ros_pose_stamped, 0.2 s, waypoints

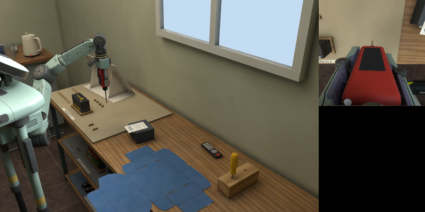R 694 1 289, 0 1 -100, -28 -96 -1, 42. Base. Camera -404 -1320 980, 68 57 -45, 63 -78 -3
pose: {position: {x: 0.6942, y: 0.0013, z: 0.2891}, orientation: {x: -0.990, y: 0.144, z: 0.000, w: 0.004}}
gripper: {position: 0.0420}
base: {forward: 0.0000, left: 0.0000, turn_left: 0.000}

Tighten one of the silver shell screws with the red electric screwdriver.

pose: {position: {x: 0.6938, y: 0.0016, z: 0.2906}, orientation: {x: -0.990, y: 0.144, z: -0.001, w: 0.004}}
gripper: {position: 0.0314}
base: {forward: -0.0021, left: 0.0352, turn_left: 0.000}
